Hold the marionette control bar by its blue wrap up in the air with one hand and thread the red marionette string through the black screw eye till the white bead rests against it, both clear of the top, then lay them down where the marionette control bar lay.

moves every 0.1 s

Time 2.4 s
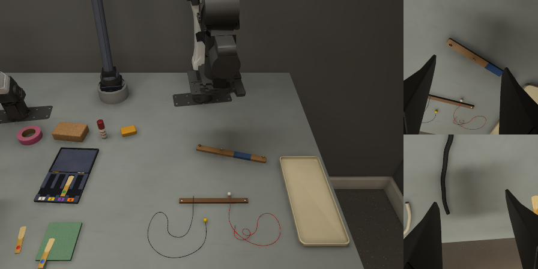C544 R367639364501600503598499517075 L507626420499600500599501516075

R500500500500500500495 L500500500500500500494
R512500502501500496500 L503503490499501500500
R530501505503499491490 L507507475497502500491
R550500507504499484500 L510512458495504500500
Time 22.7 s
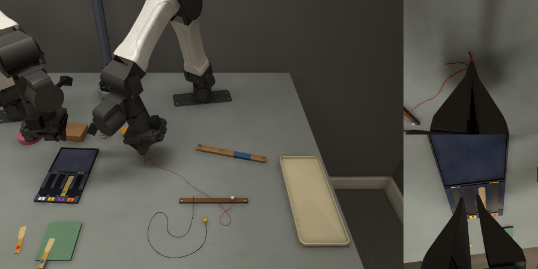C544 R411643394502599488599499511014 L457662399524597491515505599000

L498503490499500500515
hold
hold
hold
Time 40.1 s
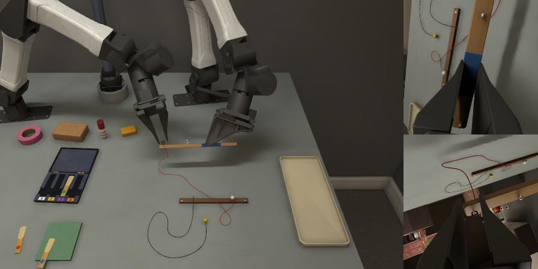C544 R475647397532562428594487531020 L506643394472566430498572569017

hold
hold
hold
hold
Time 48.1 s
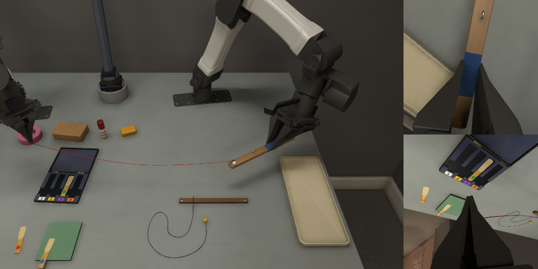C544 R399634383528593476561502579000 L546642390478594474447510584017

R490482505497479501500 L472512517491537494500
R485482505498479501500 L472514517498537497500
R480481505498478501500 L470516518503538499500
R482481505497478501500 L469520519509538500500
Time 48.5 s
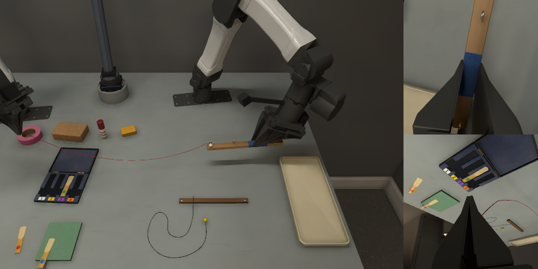C544 R392629385532593484534505594000 L535649398471595485497515599017

R487481505497479501500 L472524518511535500500
R497483508498478501500 L480528513510523500500
R503486510498477502500 L488530509508511500500
R507489511499478502500 L493531507506504500500
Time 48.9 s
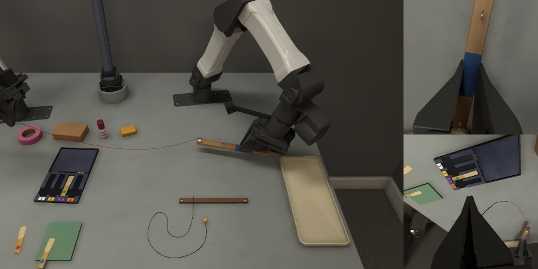C544 R391624387532594490507508599000 L529658402471596503522504598017

R509491511499478502500 L495530506506502500500
R506490510499478502500 L496525504
R503491508499479502500 L496519503
R501493505500485501500
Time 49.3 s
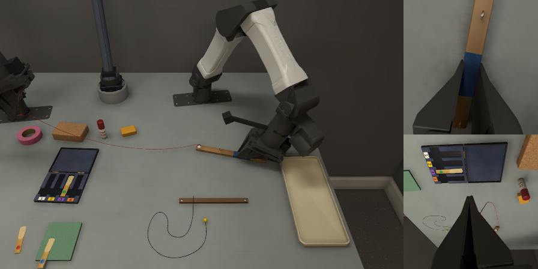C544 R392621391531595497481510598000 L528665403470595506523501597017

R502496503
hold
L499507501
hold
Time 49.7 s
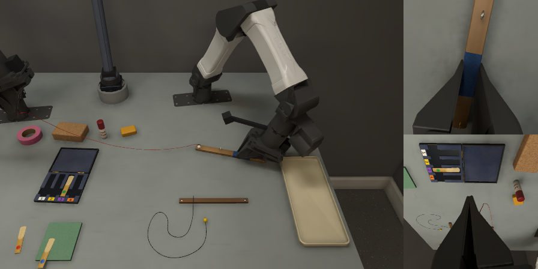C544 R392621391531595498478509597000 L528665403470595506523501597017

hold
hold
hold
hold
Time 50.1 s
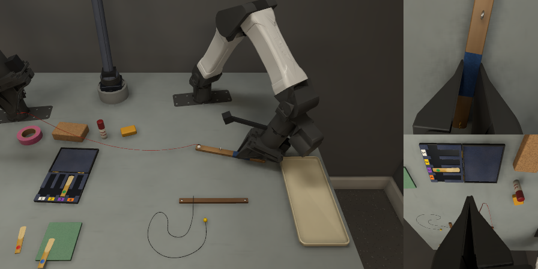C544 R392621391531595498478509597000 L528665403470595506523501597017

hold
hold
hold
hold
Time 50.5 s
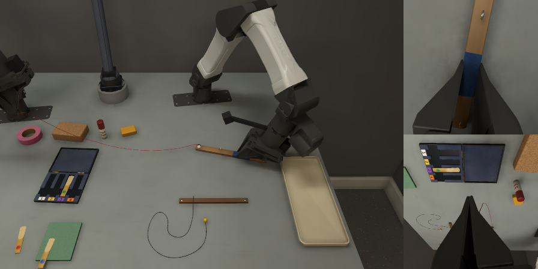C544 R392621391531595498478509597000 L528665403470595506523501597017

R510508502501500500500
R519518503501500502500
R529529505
R534534506502500502500 L499507501501501500517
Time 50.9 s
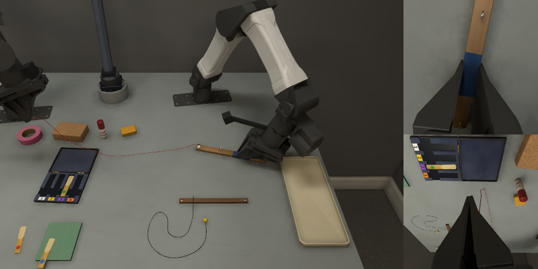C544 R399627392530595498477509597000 L528665403470595506523501597019

R536536506503501502500
R537536505503501502500 L499503500
R538537506 L501486498499500499500
R539538507502501502500 L503467498498499499500
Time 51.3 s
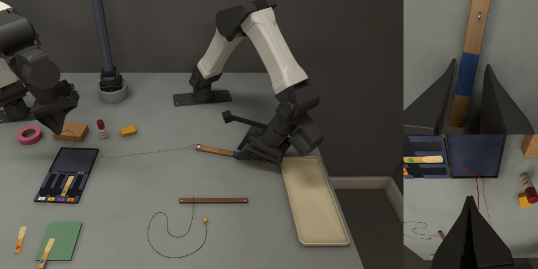C544 R414639394529596501478506597000 L528663404470595507523500597034

R541536507 L509455499494499497500
R543534506 L515451500490500496500
R544533506501500501500 L522454505486500494500
R545533504501500501500 L525458509483500493500
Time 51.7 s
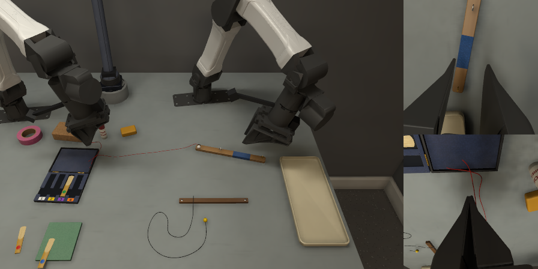C544 R428651397527596503478503598000 L533648405475597496523510597034

R540532503 L523463510484500493500
R533530503501501500500 L518469508486500495500
R521529503501501501500 L510481505491500497500
R511527503 L505489502
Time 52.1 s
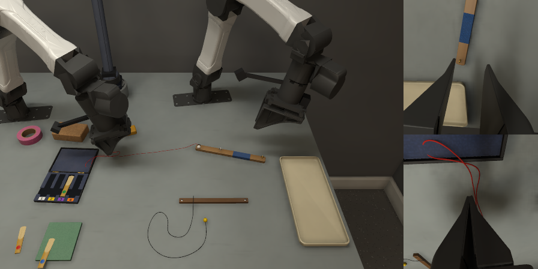C544 R438662399526596505479501598000 L539639407480597483524522595034

R506520502500500501500
R502511501500500501522
hold
hold
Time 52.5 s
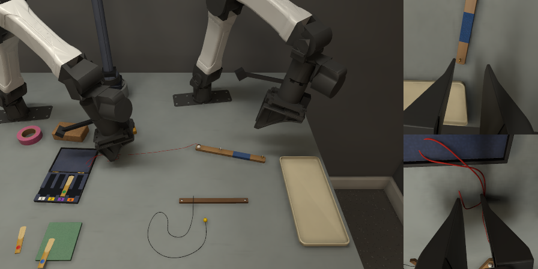C544 R439664399526596504478501598022 L539639407481597483524522595034

hold
R499503501
R497491497500500500500
R493476495499501500500
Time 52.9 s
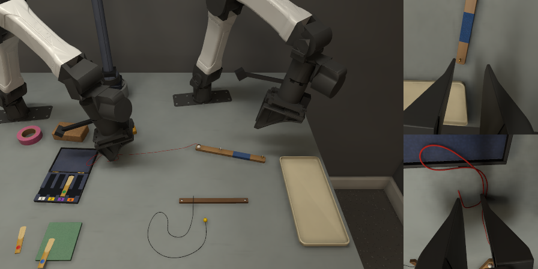C544 R438664398526597505479501598022 L539639407481597483524522595034

R488463498499500499500
R482455503
R474455514499500498500
R468460525499500499500
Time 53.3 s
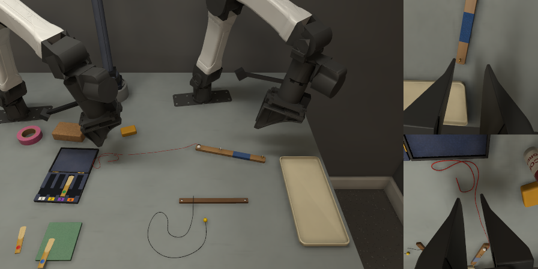C544 R431650401527596504479502598022 L540639407481597483524522595034

R464469528
R467478526501500502500
R478487517
hold
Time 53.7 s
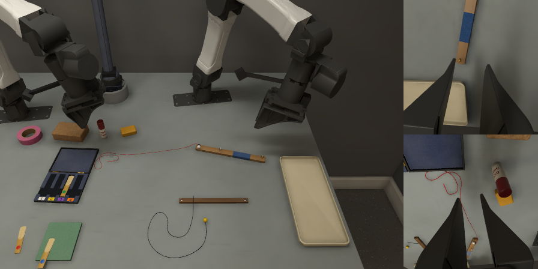C544 R422642408526596505478501598022 L540639407481597483524522595034

hold
hold
hold
hold
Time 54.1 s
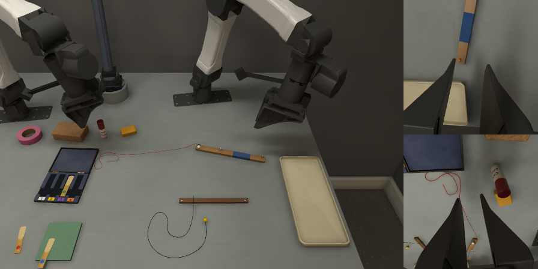C544 R422642408526597505478501598022 L540639407481597483524522595034

hold
hold
hold
hold
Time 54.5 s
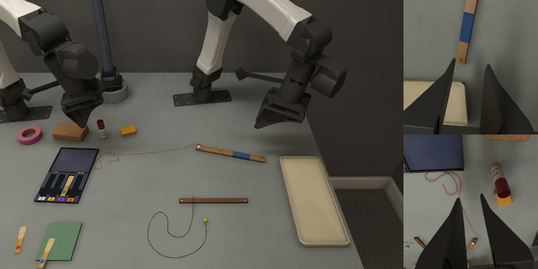C544 R422642408526597505478501598022 L540639407481597483524522595034

hold
hold
hold
hold
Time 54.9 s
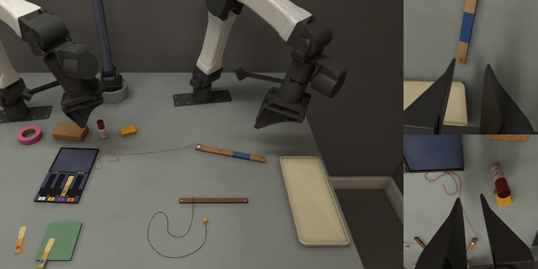C544 R422642408526597505478501598022 L540639407481597483524522595034

hold
hold
hold
hold
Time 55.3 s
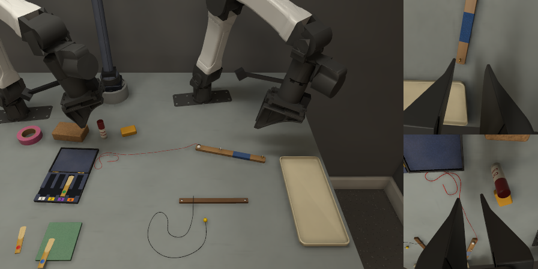C544 R422642408526597505478501598022 L540639407481597483524522595034

hold
hold
hold
hold
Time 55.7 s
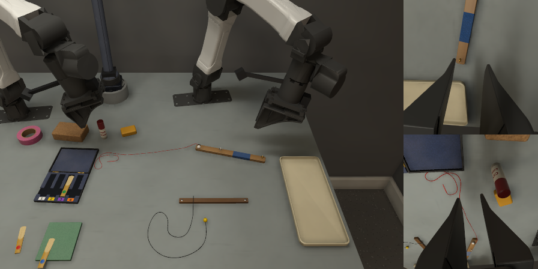C544 R422642408526597505478501598022 L540639407481597483524522595034

hold
hold
hold
hold
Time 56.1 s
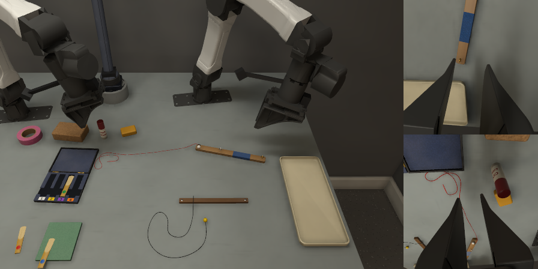C544 R422642408526597505478501598022 L540639407481597483524522595034

hold
hold
hold
hold
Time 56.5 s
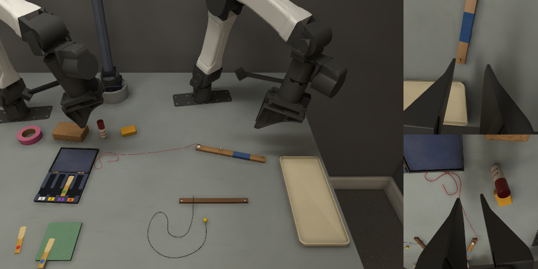C544 R422642408526597505478501598022 L540639407481597483524522595034

hold
hold
hold
hold
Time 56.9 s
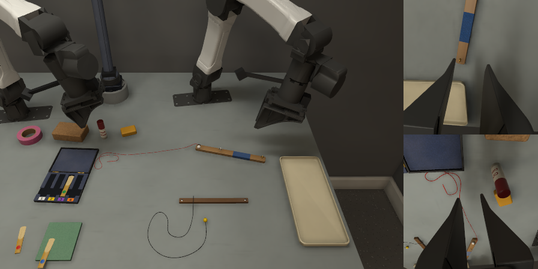C544 R422642408526597505478501598022 L540639407481597483524522595034

done
